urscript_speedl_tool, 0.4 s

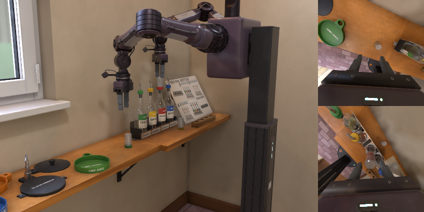R 4 175 1794, 0 100 -1, -43 1 90, 54. L -165 284 1435, 0 100 0, 31 0 95, 54. Base. Camera 496, 0 19 98, 100 0 0

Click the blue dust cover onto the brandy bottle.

speedl(in_tool([0.025, 0.066, -0.104, 0.06, 0.00, 0.49]), a=5) # right
rq_move(131) # right
speedl(in_tool([0.000, 0.000, 0.000, 0.00, 0.00, 0.00]), a=5) # left
rq_move(131) # left
set_base([0.000, 0.000, 0.000])
